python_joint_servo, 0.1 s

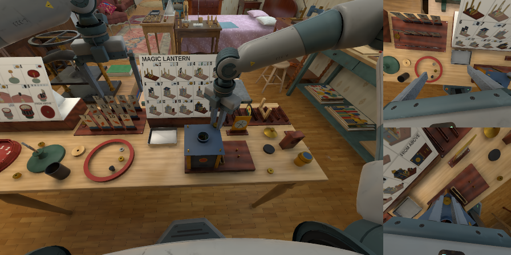R joints 116 32 -120 119 -77 67 132, 516 -140 167, 0 0 -100, -80 -60 0, 24. L joints 105 41 -85 103 -76 102 -106, 583 219 309, 0 0 -100, 18 -98 0, 128. Torso joints 695. Base. Camera 133 -6 608, 65 -5 -76, -8 -100 0
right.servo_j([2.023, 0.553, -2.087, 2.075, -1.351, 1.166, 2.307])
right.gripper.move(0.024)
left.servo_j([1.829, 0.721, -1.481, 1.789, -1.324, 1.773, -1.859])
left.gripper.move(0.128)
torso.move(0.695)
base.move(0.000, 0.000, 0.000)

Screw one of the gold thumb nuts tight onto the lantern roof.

right.servo_j([2.023, 0.552, -2.087, 2.072, -1.347, 1.166, 2.321])
right.gripper.move(0.000)
